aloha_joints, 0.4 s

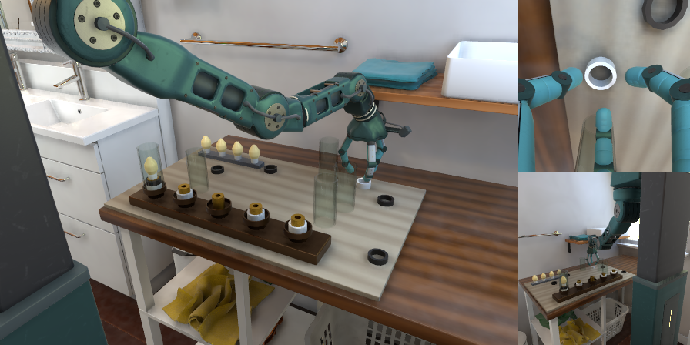R joints 17 51 47 -6 -58 -171, 670 -190 62, 0 0 -100, -91 42 0, 49, tips 0 -33 153, 29 17 153, -29 16 153. Torso joints 670. Base. Camera -256 -492 528, 74 51 -44, 55 -84 -4
[0.295, 0.882, 0.812, -0.107, -1.004, -2.977, 0.33, 0.000, -0.033, 0.153, 0.029, 0.017, 0.153, -0.029, 0.016, 0.153, 0.670, 0.000, 0.000, 0.000]

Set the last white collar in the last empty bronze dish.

[0.296, 0.898, 0.732, -0.114, -0.940, -2.965, 0.33, 0.000, -0.033, 0.153, 0.029, 0.016, 0.153, -0.028, 0.017, 0.153, 0.670, 0.000, 0.000, 0.000]
